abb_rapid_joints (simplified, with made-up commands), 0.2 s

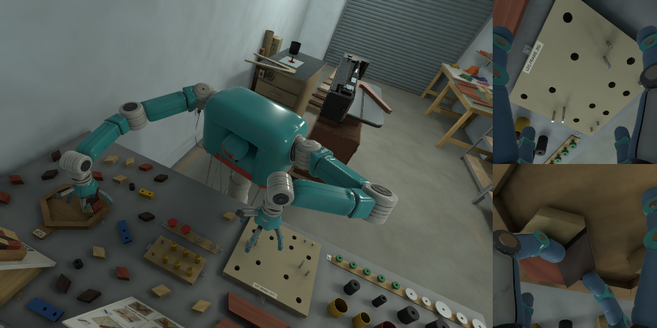R joints 72 39 -67 47 -98 83 -22, 608 -317 37, 0 -1 -100, -73 -68 0, 27, tips 0 -21 111, 76 0 122, 0 20 111, -76 0 122. L joints 87 81 -68 118 -73 93 -33, 389 308 238, 0 0 -100, 0 -100 0, 126, tips 0 73 123, 73 0 123, 0 -73 123, -73 0 123. Torso joints 474. Base. Camera 833 408 893, -68 -33 -66, -57 80 19
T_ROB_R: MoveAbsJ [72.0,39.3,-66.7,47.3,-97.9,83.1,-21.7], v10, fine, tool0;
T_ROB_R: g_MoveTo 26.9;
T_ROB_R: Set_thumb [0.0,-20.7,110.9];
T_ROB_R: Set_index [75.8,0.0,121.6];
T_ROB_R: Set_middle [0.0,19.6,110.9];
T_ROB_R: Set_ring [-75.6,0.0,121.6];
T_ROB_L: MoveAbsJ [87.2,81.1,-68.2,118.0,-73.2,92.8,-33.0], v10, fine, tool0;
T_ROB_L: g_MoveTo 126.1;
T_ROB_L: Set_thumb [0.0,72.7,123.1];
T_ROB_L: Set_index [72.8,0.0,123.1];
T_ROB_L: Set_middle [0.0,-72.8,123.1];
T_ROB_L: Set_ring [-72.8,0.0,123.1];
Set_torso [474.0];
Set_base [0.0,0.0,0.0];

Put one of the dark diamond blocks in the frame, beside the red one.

T_ROB_R: MoveAbsJ [72.0,39.2,-66.8,47.3,-97.9,83.1,-21.7], v10, fine, tool0;
T_ROB_R: g_MoveTo 12.0;
T_ROB_R: Set_thumb [0.0,-16.7,108.4];
T_ROB_R: Set_index [75.9,0.0,121.5];
T_ROB_R: Set_middle [0.0,13.1,107.4];
T_ROB_R: Set_ring [-76.3,0.0,121.7];
